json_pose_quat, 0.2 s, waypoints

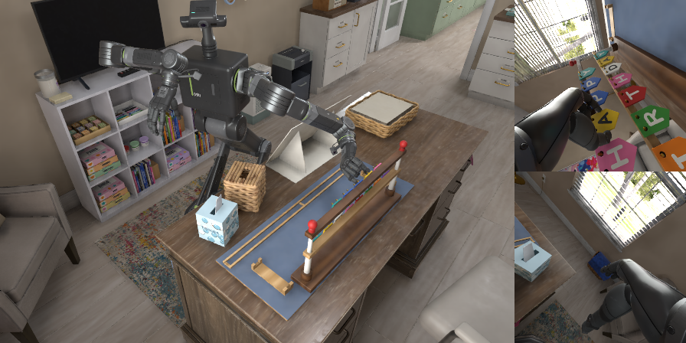R 430 76 1148, 0 0 -100, 100 0 0, 96, tips 15 -12 123, 21 106 124, 4 106 125, -13 107 122, -28 104 102. L 257 764 1005, 28 88 -38, -95 31 1, 26, tips 15 -20 124, 15 -76 125, 6 -45 62, -10 -43 56, -22 -41 51. Base. Camera 1325 866 1838, -70 -35 -62, -43 90 -1
{"right": {"position": [0.430, 0.076, 1.148], "rotation": [0.000, 0.707, 0.707, -0.003], "gripper": 0.096, "thumb": [0.015, -0.012, 0.123], "index": [0.021, 0.106, 0.124], "middle": [0.004, 0.106, 0.125], "ring": [-0.013, 0.107, 0.122], "little": [-0.028, 0.104, 0.102]}, "left": {"position": [0.257, 0.764, 1.005], "rotation": [0.448, -0.488, 0.673, 0.329], "gripper": 0.026, "thumb": [0.015, -0.020, 0.124], "index": [0.015, -0.076, 0.125], "middle": [0.006, -0.045, 0.062], "ring": [-0.010, -0.043, 0.056], "little": [-0.022, -0.041, 0.051]}, "base": [0.000, 0.000, 0.000]}

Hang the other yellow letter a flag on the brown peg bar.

{"left": {"position": [0.258, 0.767, 1.005], "gripper": 0.010, "thumb": [0.016, -0.031, 0.122], "index": [0.016, -0.064, 0.123], "little": [-0.021, -0.041, 0.051]}}
